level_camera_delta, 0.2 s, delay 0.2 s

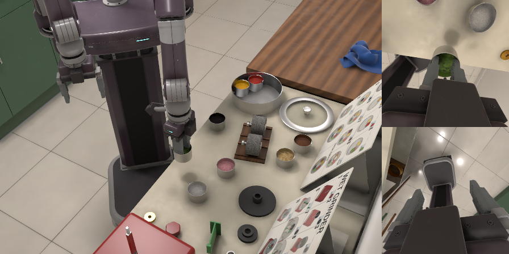R -359 814 1001, 0 100 0, -99 0 -17, 94. L -79 957 908, 0 100 -1, -53 -1 -85, 27. Camera 1070, -4 69 72, 100 5 0

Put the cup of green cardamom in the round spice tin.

R501500500500500500500 L564495572501500500502
